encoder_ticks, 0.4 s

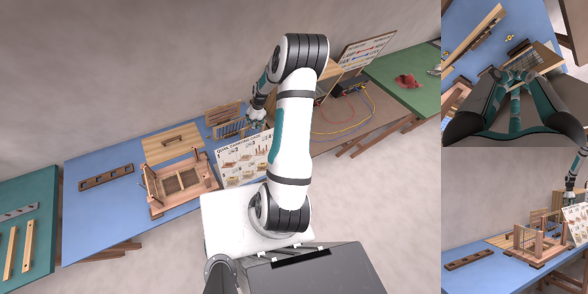R joints 14 44 102 -1 36 154, 568 -133 204, -3 0 -100, -97 -22 3, 18, tips 0 -11 147, 8 -2 147, 11 17 147, -10 17 146, -7 -2 149. Torso joints 893. Base. Camera 7 172 1004, 49 -10 -87, -19 -98 0
2211,2548,3209,2035,2453,3798,18,0,-11,147,8,-2,147,11,17,147,-10,17,146,-7,-2,149,893,0,0,2048

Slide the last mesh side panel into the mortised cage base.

2118,2438,3268,2038,2504,3878,3,0,-6,145,3,0,144,9,12,145,-9,12,145,0,2,145,893,0,0,2048
